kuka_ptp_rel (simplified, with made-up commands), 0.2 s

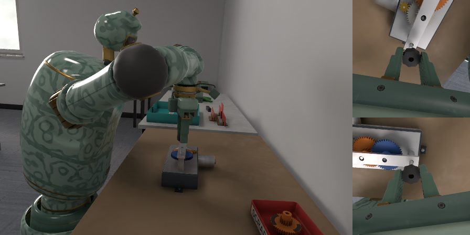R joints 141 49 -99 128 -100 109 -150, 430 -186 156, 0 0 -100, 21 -98 0, 29. L joints 140 16 -99 109 -93 98 153, 449 17 154, 0 0 -100, -100 -8 0, 28. Torso joints 129. Base. Camera 392 -892 383, 2 97 -23, 100 -1 5

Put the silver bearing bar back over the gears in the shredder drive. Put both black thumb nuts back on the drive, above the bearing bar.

R: PTP_REL {A1 -1.64, A2 0.15, A3 -0.57, A4 1.20, A5 -1.26, A6 -1.63, A7 1.65}
R: GRIP(0.0)
L: PTP_REL {A1 -1.32, A2 0.10, A3 -0.67, A4 1.26, A5 -1.13, A6 -1.48, A7 1.65}
L: GRIP(0.0)
